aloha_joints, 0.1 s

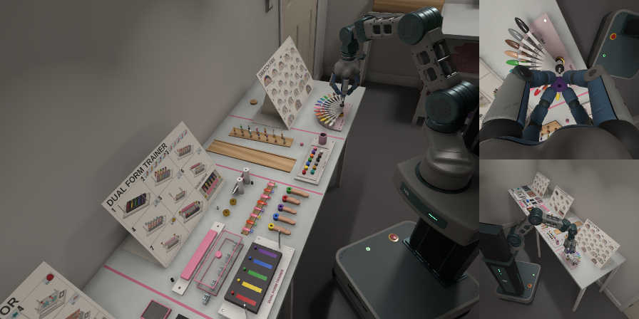R joints 128 -47 35 83 0 62 -138, 30 -575 922, 0 0 -100, 54 84 0, 22, tips 0 -20 157, 21 0 157, 0 21 157, -20 0 157. Torso joints 581. Base. Camera 851 454 1721, -20 -71 -68, -93 36 -10
[2.229, -0.818, 0.608, 1.455, 0.001, 1.079, -2.409, 0.14, 0.000, -0.020, 0.157, 0.021, 0.000, 0.157, 0.000, 0.021, 0.157, -0.020, 0.000, 0.157, 0.581, 0.000, 0.000, 0.000]

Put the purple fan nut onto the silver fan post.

[2.232, -0.818, 0.616, 1.461, 0.001, 1.064, -2.411, 0.04, 0.000, -0.015, 0.155, 0.008, 0.001, 0.151, 0.001, 0.009, 0.152, -0.007, 0.001, 0.152, 0.581, 0.000, 0.000, 0.000]
